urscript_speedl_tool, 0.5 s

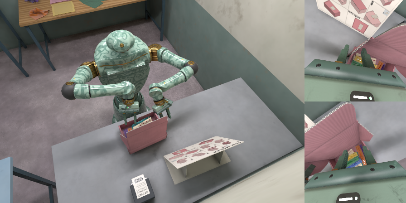R -119 957 481, 5 82 -57, -100 0 -9, 45. L 101 1011 534, 35 82 -45, -79 0 -62, 38. Base. Camera 2039, 1 84 55, 100 -1 0

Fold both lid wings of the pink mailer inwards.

speedl(in_tool([0.000, 0.000, 0.000, 0.00, 0.00, 0.00]), a=5) # right
rq_move(151) # right
speedl(in_tool([0.001, -0.009, -0.105, 0.00, 0.00, 0.00]), a=5) # left
rq_move(166) # left
set_base([0.000, 0.000, 0.000])
